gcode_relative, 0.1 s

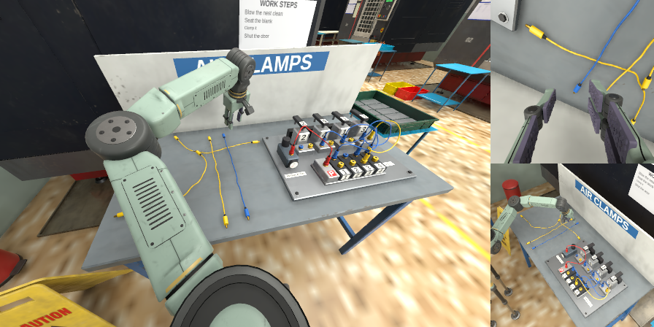R 868 -1 141, 37 11 -92, -58 80 -14, 45. Base. Head -4 44. Camera 238 -6 492, 72 -5 -69, -7 -100 0

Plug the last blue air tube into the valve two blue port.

G91 G1 X12.5 Y9.5 Z-8.5 A3.1 B2.0 C-5.5 S44.6
